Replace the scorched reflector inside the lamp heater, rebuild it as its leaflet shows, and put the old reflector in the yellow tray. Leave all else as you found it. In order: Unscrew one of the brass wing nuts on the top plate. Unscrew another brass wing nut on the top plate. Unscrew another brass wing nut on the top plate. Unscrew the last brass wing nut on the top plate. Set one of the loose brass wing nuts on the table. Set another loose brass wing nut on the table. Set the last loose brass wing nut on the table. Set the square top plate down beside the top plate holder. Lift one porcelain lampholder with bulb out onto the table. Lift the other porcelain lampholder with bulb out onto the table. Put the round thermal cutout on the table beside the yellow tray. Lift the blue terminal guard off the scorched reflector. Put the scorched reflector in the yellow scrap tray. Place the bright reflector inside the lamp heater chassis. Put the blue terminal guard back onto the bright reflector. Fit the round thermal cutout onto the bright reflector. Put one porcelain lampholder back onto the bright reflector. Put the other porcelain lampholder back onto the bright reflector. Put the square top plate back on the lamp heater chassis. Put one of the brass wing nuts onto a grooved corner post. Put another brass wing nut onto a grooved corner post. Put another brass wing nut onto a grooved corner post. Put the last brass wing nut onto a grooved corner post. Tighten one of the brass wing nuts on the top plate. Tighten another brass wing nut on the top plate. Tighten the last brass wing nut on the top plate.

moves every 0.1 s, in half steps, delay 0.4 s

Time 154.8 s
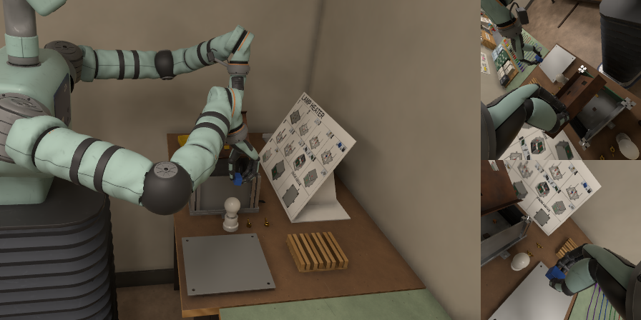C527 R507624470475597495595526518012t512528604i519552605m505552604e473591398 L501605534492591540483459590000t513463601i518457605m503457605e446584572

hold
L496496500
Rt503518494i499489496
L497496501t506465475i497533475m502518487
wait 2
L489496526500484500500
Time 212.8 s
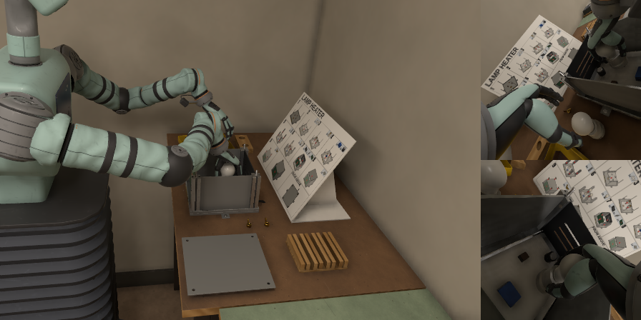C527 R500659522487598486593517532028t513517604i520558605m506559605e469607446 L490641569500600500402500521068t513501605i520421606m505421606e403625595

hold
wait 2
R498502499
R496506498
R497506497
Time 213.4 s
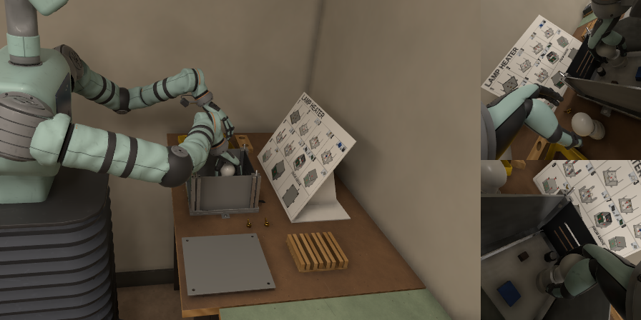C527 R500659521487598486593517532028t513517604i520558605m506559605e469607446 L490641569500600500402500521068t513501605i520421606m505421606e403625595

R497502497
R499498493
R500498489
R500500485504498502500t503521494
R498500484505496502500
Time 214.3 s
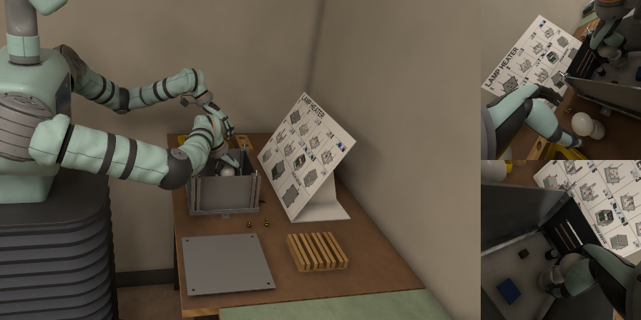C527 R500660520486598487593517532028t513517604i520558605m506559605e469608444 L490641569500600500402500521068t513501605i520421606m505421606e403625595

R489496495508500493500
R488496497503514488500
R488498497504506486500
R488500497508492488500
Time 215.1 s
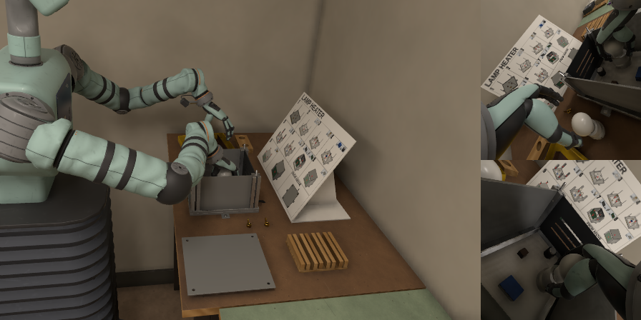C527 R499661518494600499595506530028t513518604i520558605m506560605e469612436 L490641569500600500402500521068t513501605i520421606m505421606e403625595

hold
hold
hold
L496522498
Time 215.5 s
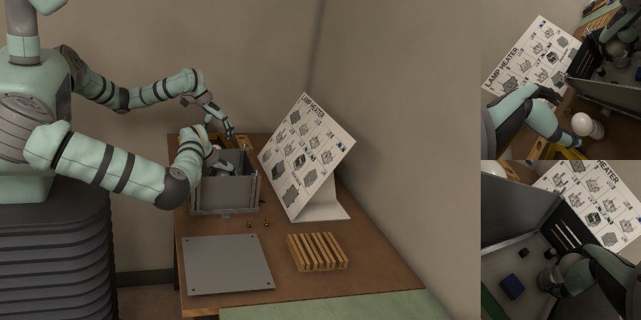C527 R498662518500600502594499533028t513518604i520558605m506559605e469614434 L490641569500600500402500521068t513501605i520421606m505421606e403625595

R496498498 L496548500
R496500498 L496562500
R498502499 L496568498
R498502499498500499500 L497562497
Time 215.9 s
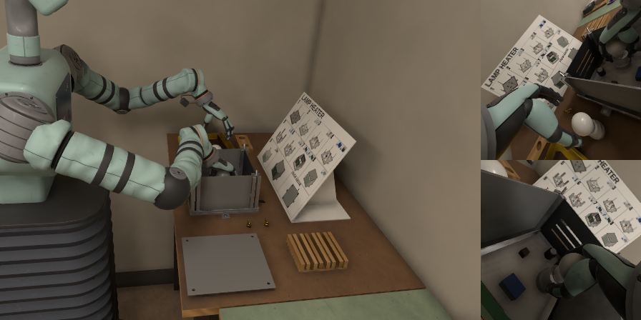C527 R498662518500600502594500533028t513518604i520558605m506559605e469614434 L490641569500600500402500521068t513501605i520421606m505421606e403625595

L497552497503500499500
R497498497 L498542499e492522479
R496500498 L499530497
R498500499499500502500 L497516497
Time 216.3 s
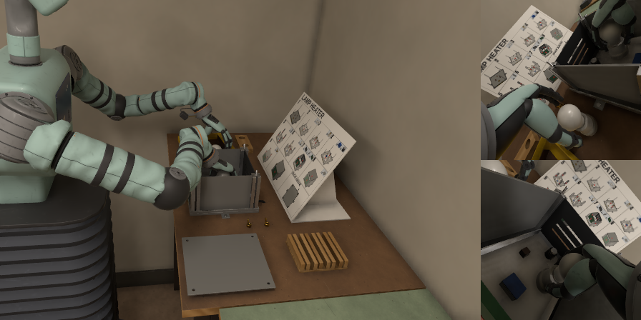C527 R498662518500600502594500533028t513518604i520558605m506559605e469614435 L490654570500600500402500521068t513501605i520421606m505421606e399631591

L499504497
R496498498 L498498499
hold
hold
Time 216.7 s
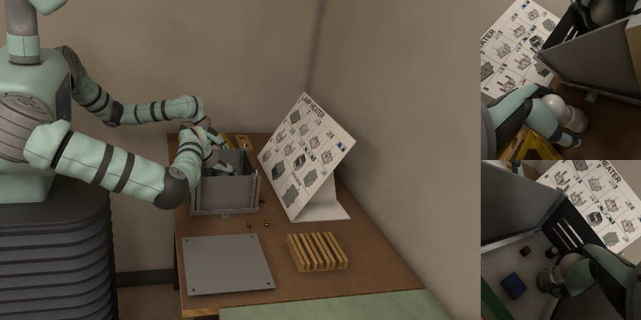C527 R498663518500600501594499533028t513518604i520558605m506559605e468614435 L490665570500600500402500521068t513501605i520421606m505421606e397636588

Rt502516497i498490497m500493498 Lt500497500i500501500m500502500
Rt501505499i499496499m500498499 Lt500495500i500504500m500504500
Rt500499500i500501500m500501500
Rt500499500i500501500m500501500 Lt500495500i500503500m500504500
Rt500498500i500502500m500502500 Lt500495500i501503500m500505500
Rt500498500i500502500m500502500 Lt500495500i501504500
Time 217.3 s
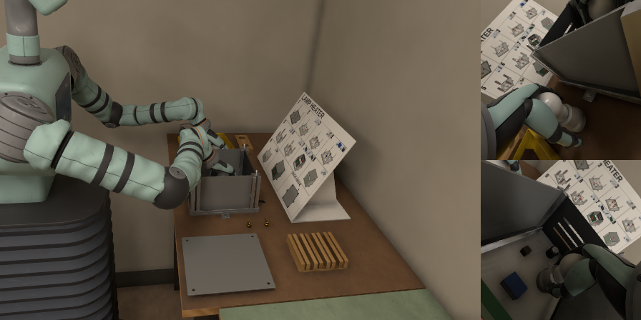C527 R498663518500600500594500533029t513517604i520558605m506560605e468614435 L490666570500600501402500521066t513500605i520421606m505421606e397636587

Rt500495500i500507500m500505500 Lt500496500m500505500
R499498497t500490500i500512500m500512500 Lt500496500i500504500m500505500
Rt500486500i500515500m500516500 Lt500496500i500504500m500505500
Ri500512500m500512500 Lt500496500i500504500m500506500
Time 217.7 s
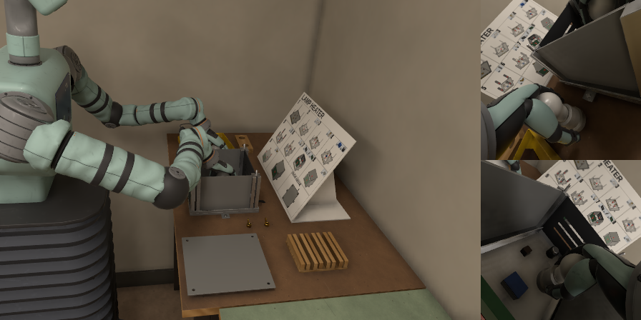C527 R498663518499600500594500533033t513515604i520561605m505562605e468614436 L490666570500600501402500521055t513494605i520426606m505427606e397636587

Lt500496500i500504500m500506500
Lt500496500i500505500m500506500
Lt500496500i500505500m500506500
Lt500496500i500505500m500506500
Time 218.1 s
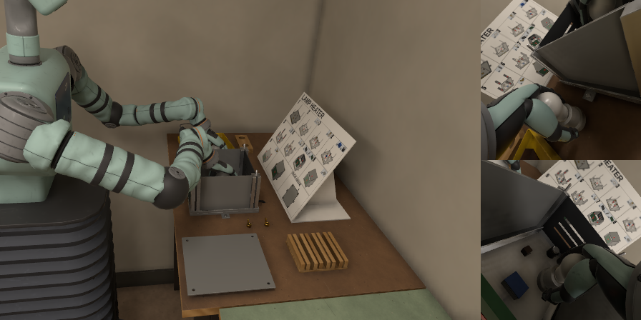C527 R498664518499600500594501533061t513503605i520576606m506577605e468614435 L490666570500600501402500521044t513489605i520431606m505433606e397636587

Lt500496500i500506500m500501500
Lt500496500i500506500m500499499
R498494499 Lt500501500i500506500
R499476497 L499494497t500496499i499503499m500504499
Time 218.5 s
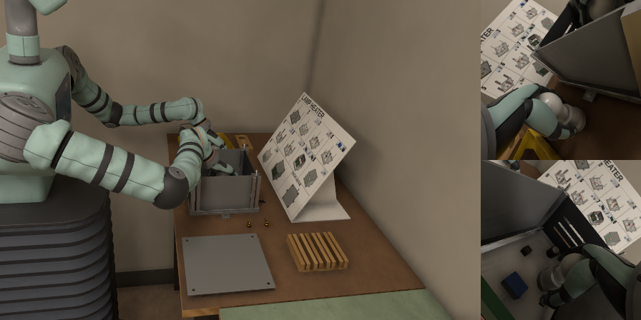C527 R498664518499600500594501533066t513500604i520578606m506579605e468614435 L490666570500600501402500521035t513485605i520436606m505439606e397636587

R499456497 Lt501488497i499506498m500508498
R496434498498500499500 L499494497t501482496i499507498m500509498
R497416497e519458502 L499492497t501486497m500506498
R499404497 L498488499t501485497i499508498m500507498
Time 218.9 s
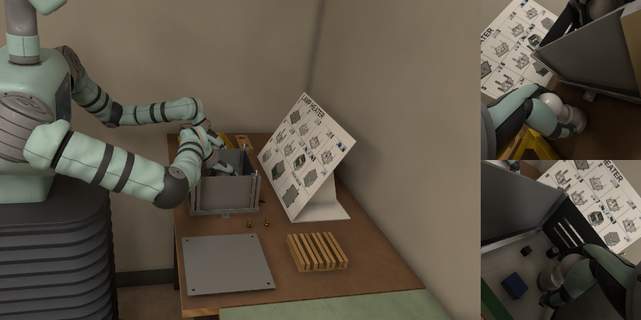C527 R498663518499600500594500533066t513500604i520578606m506579605e468614436 L490666570500600501402500521032t513484605i521441606m505439605e397636587

R500398496 L496484498
R502404481 L497478497
R504418462 L499466497
R508450444 L499436497t502483496i499508498m500508497
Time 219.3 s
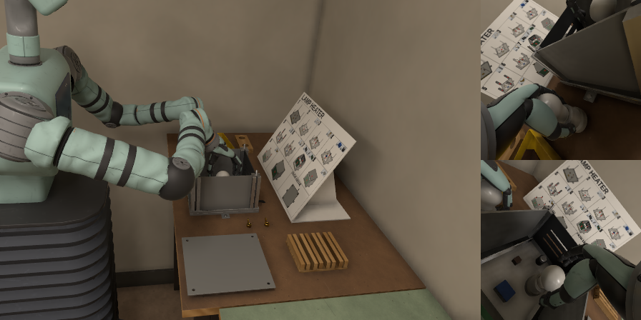C527 R498648518500600500594500533066t513500604i520579606m506579605e471608435 L490665570500600501402500521028t513482604i520441605m505442605e397636587

R509482436 L497408497t502481495i498509498m500509497
R506496457 L498394495t502478494i498511497m500510496
R501498483 L499392497
L500400500t502479494e532450521
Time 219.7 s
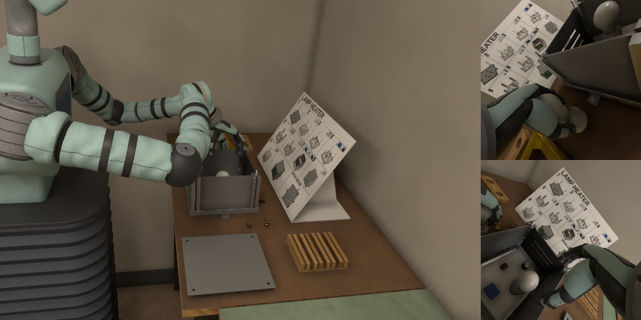C527 R499629513500600500594500533066t513500604i520579606m506579605e475598432 L490659570500600500402500521028t513482604i520441605m505442605e398635589

L498414499e528456515
L498444499
L499474497
hold
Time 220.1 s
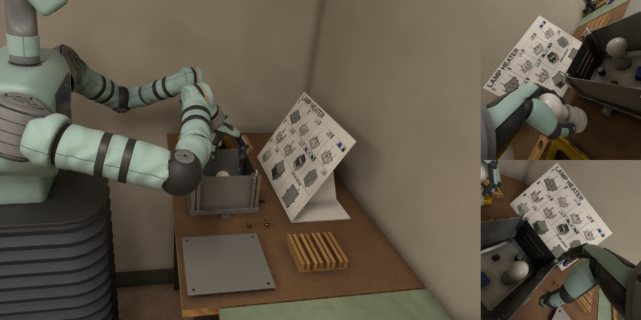C527 R500628506500600500594500533066t513500604i520579606m506579605e476598424 L490637569500600501402500521028t513482604i520441605m505443605e403625595

hold
hold
R499498453494488499500 L505496465502494505500
R502500409485476500500 L513496431505486509500
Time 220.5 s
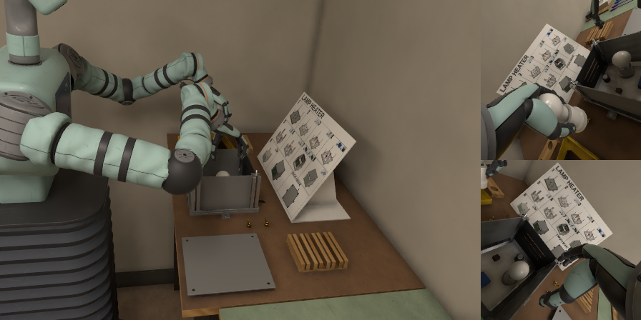C527 R500628506500600500594500533066t513500604i520579606m506579605e476597424 L490628569500600501402500521027t513482604i520441605m505442605e407618598

R504504388482470501500 L519494410508482510500e568486465
R503506385480470500500 L520494402508482512500e577484456
R503504387480470500500 L520496402508480512500e580476448
R501504391479470502500 L519502410508480512500e574478443
R500502393479470502500 L514524425507484510500
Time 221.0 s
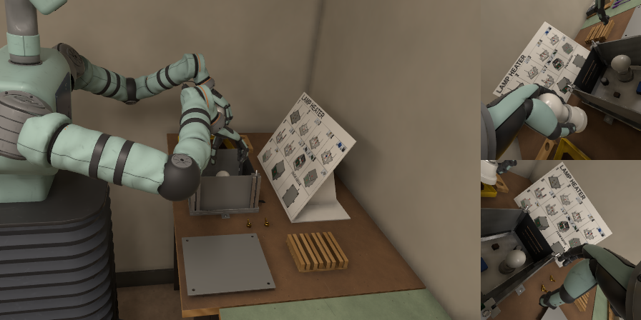C527 R501628497501600494591502541066t513500604i520579606m506579605e475597415 L491628563497600502401496516027t513482604i520441605m505443605e412616596

R500502393479470502500 L509552445504490506500
R500504393478470501500 L504574471501494503500
R501504391478468501500 L499586493
R502504393479470502500 L497586503
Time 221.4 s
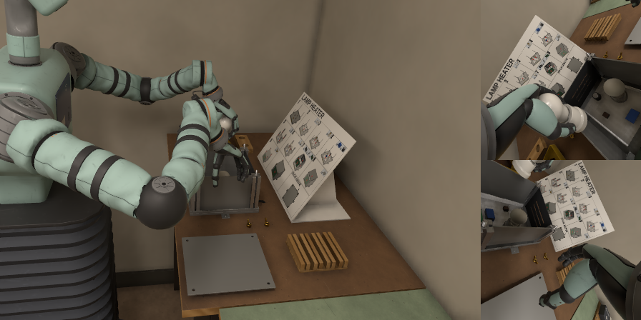C527 R502630472504598481579509560066t513500604i520579606m506579605e470597394 L496629542486599507401486500027t513482604i520441605m505443605e429611585

R502504393480470500500 L497576503
R500504393480470500500 L497556503
R500504393480470500500e442478450 L497534501
R500504393480470500500 L497516501
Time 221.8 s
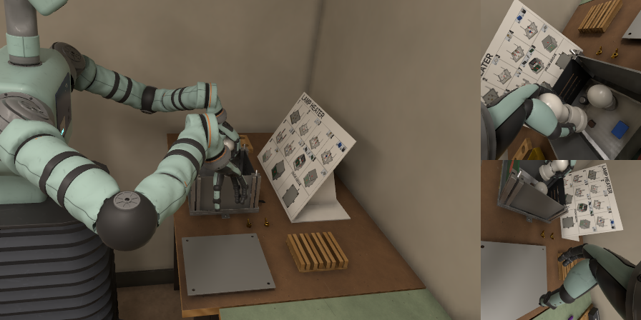C527 R503631448510594467563520575066t513500604i520579606m506579605e460593375 L498644534482598508402482494027t513482604i520441605m505443605e430618578

R500504393478472499500
R500504397478472499500 L497498503
R500504408482474501500
R499500443488484501500
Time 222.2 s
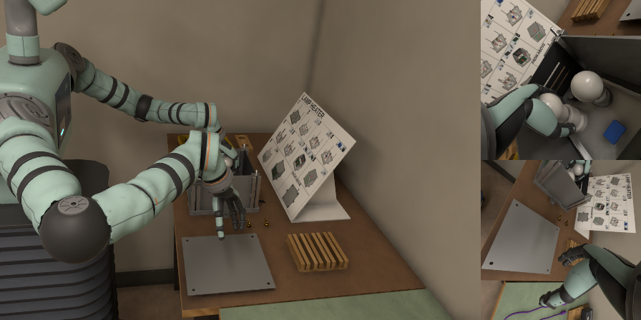C527 R504633424519589458544531584066t513500604i520579606m506579605e446587361 L498658534482598508402483495027t513482604i520441605m505443605e427624577

R499498478493494501500
hold
R497496501
hold
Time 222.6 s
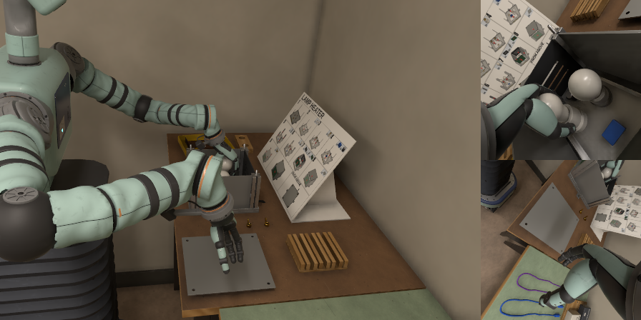C527 R505634399530582450525544586066t513500604i520579606m506579605e434578353 L498659534482598508402483495027t513482604i520441605m505443605e426625577

hold
hold
hold
R498498504
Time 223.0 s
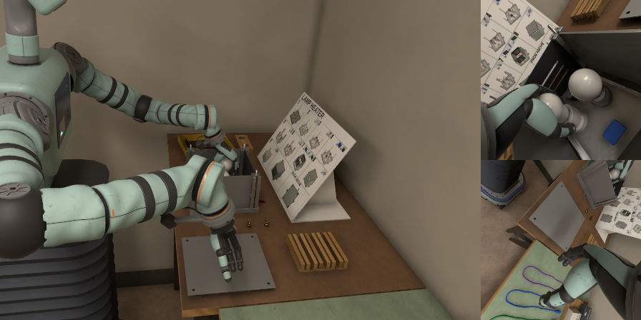C527 R505634397530581449524545586066t513500604i520579606m506579605e433578353 L498659535482598508402483495027t513482604i520441605m505443605e426625577

R498498505 L498498504
R496496505
L497496503
hold
hold
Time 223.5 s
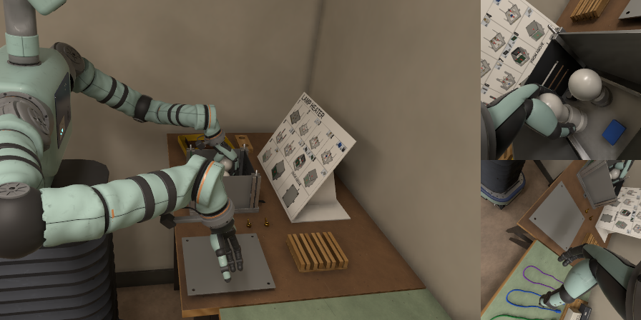C527 R505634397530581449524545586066t513500604i520579606m506579605e434578353 L498659535482598508402483495027t513482604i520441605m505443605e426625577

L497502501
L497506503t501479494i499510497
L497504503
L497502501
L498500505
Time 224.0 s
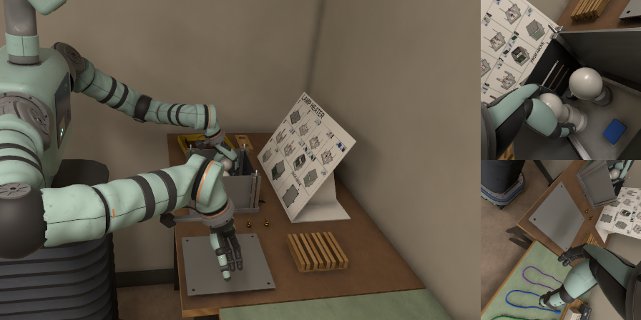C527 R505634398530581449524545586066t513500604i520579606m506579605e434578353 L498659535482598508402483495027t513482604i520441605m505443605e426625577

L496500509
L494500513496504500500
L495500515494506499500
L493500515492496499500
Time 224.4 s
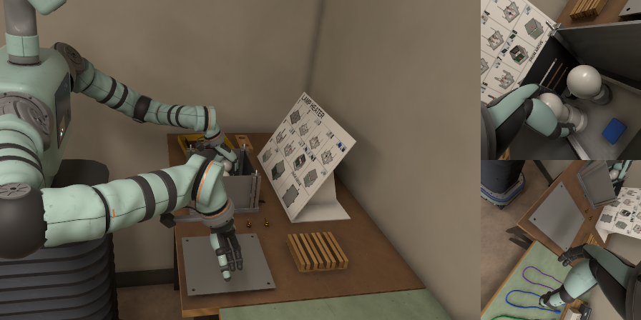C527 R505634398530581449524545586066t513500604i520579606m506579605e434578353 L498660535482598508402483495027t513482604i520441605m506443605e425625577

L491500509490488498500
L489498504489500495500
L488498501490512493500
L488498501495500491500
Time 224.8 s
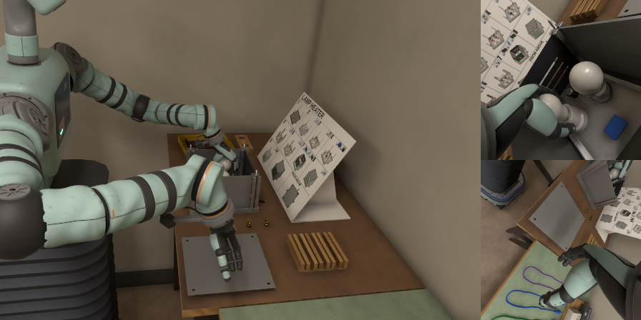C527 R505634398530581449524545586066t513500604i520579606m506579605e434578354 L497660537483598506402483497027t513482604i521441605m506443605e424625579

L489498500501486487500
L489498500500494485500
L489500500498508486500
L493502501499506488500
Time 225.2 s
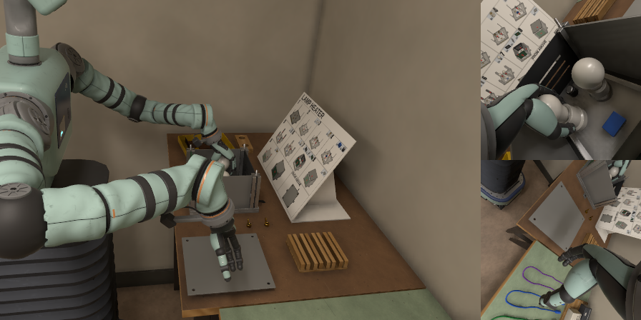C527 R505634398530581449524545586066t513500604i520579606m506579605e434578353 L496661537486599498401486499027t513482604i521441605m506442605e420627582

L496500500501500492500
hold
L497498501
hold
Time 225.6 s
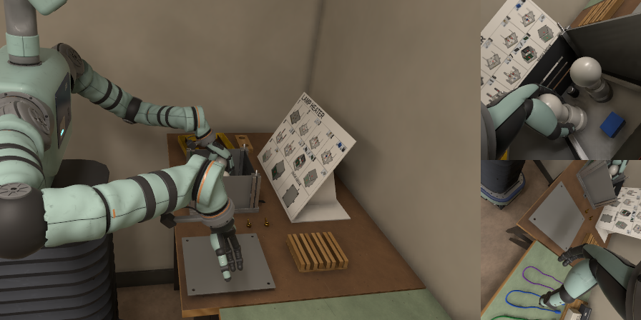C527 R505634398530581449524545586066t513500604i520579606m506579605e434578353 L495661537497600498400496496027t512481604i521441605m506442605e415629583

hold
hold
L497500501
L498504499503500499500
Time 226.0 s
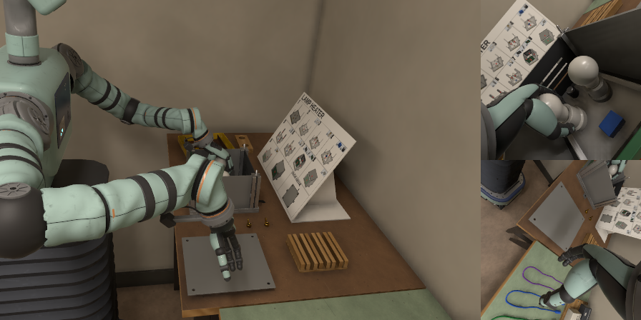C527 R505634398530581449524545586066t513500604i520579606m506579605e434578354 L495662537500600498400500496027t512481604i521441605m506442605e414630583

L498506499t503480494i499510498m499511496
L497506501502500501500t502485496i499508498m499508497
L497502501t501495499i500503499m500503499
L497498501t499501500i499500500m501499500
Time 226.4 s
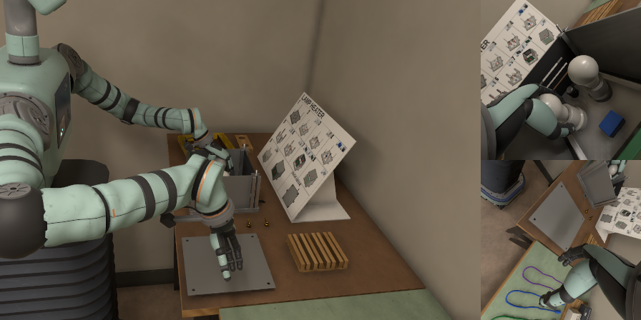C527 R505634398530581449524545586066t513500604i520579606m506579605e434578354 L495662537500600498400500496027t512481604i521441605m506442605e414630583

L497496501t499501500i500499500m501498500
Lt499502500i500498500m500498500
L497494501t500502500i500498500m500498500
L497490501t500505500i500494500m500494500
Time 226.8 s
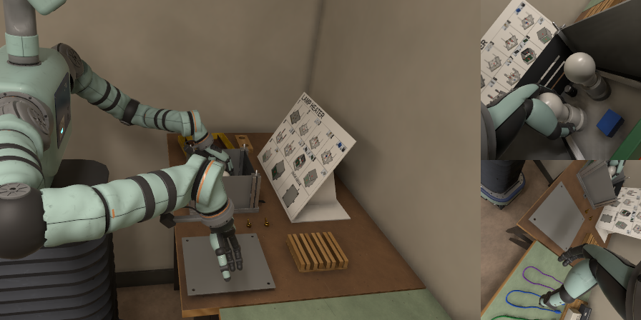C527 R505634398530581449524545586066t513500604i520579606m506579605e434578354 L495663537500600500400500496028t513482604i521440605m505442604e414631583

L497474501t500510500i499489500m500488500
L497454501t500514500i499484500m500484500
L497430501t500512500i499488500m500487500
L499412502
